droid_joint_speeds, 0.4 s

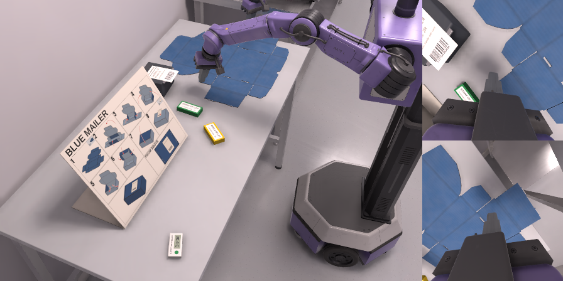R joints 131 31 22 85 -34 -61 75, 597 -321 92, 14 -3 -99, -61 -79 -6, 0. L joints 113 -16 1 49 21 -53 -34, 703 78 67, 29 -8 -95, -83 -51 -21, 0. Torso joints 697. Base. Camera 326 1332 1060, 18 -67 -72, -97 -26 0

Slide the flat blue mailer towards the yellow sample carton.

[-0.25, -0.01, 0.05, -0.37, 0.09, -0.01, -0.10, 1.00, 0.02, -0.02, -0.02, 0.03, 0.01, 0.03, 0.00, 1.00, -0.001, 0.000, 0.000, 0.000]
